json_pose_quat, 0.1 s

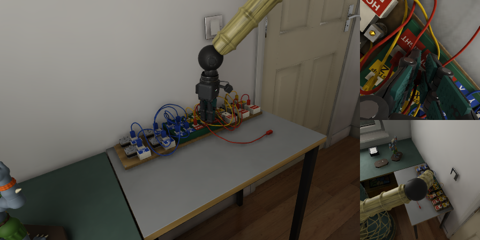R 777 -98 784, 10 4 -99, -41 91 0, 10. Base. Camera 182 390 1174, 76 -46 -46, -56 -82 -11
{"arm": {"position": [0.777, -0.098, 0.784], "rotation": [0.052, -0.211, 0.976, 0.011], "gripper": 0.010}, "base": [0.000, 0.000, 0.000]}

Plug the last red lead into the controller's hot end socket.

{"arm": {"position": [0.776, -0.098, 0.777], "rotation": [0.048, -0.211, 0.976, 0.010], "gripper": 0.000}}
